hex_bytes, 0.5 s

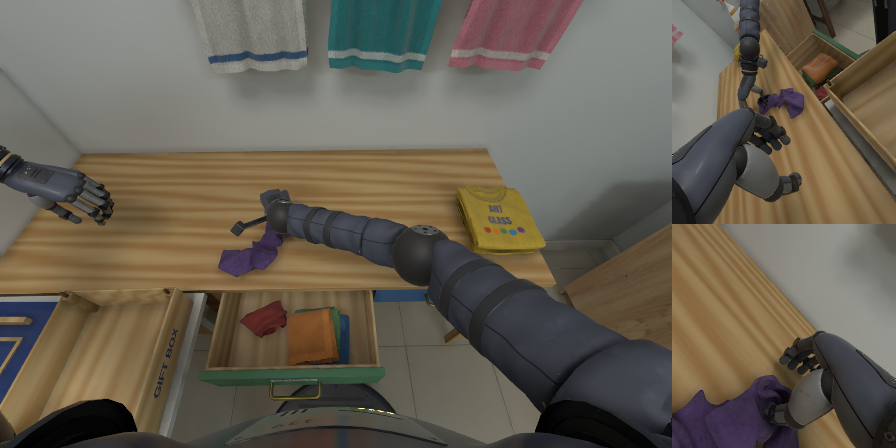R -186 647 494, -9 97 22, -38 -23 90, 55, tips 15 12 124, 21 82 125, 4 82 125, -13 82 121, -28 84 109. L -534 476 355, 1 100 0, -100 1 -1, 40, tips 15 -19 124, 21 -74 125, 4 -74 125, -12 -75 122, -27 -77 109. Base. Head 0 54. Camera 1464, 0 81 58, 100 0 0

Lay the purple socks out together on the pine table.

7E181962E8268067A98C07FE8548047FF7B88047FE7B08068057B77FC8007AD801800800800800800800958800800800800800800800800800800800800800800800800800800800800
